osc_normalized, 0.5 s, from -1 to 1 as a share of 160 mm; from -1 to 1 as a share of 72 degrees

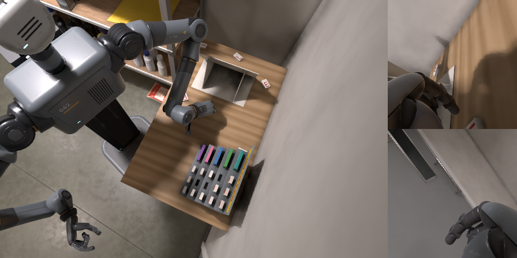R 420 -368 116, 87 44 -21, 47 -87 14, 23, tips 16 19 123, 26 74 125, 6 44 75, -13 40 67. L 335 378 47, -33 37 -87, -58 -81 -12, 25, tips 17 -18 123, 26 -75 125, 6 -44 75, -13 -40 67. Base. Camera 614 0 1145, -21 22 -95, 72 69 0

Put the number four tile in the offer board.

[0.000, 0.000, 0.000, 0.000, 0.000, 0.000, 0.51, 0.000, 0.000, 0.000, 0.000, 0.000, 0.000, 0.000, 0.000, 0.000, 0.000, 0.000, 0.000, -0.038, 0.033, -0.153, 0.000, 0.000, 0.020, 0.53, 0.000, -0.020, 0.000, 0.001, 0.007, 0.000, 0.000, 0.000, 0.000, 0.000, 0.000, 0.000, 0.000, 0.000, 0.000]
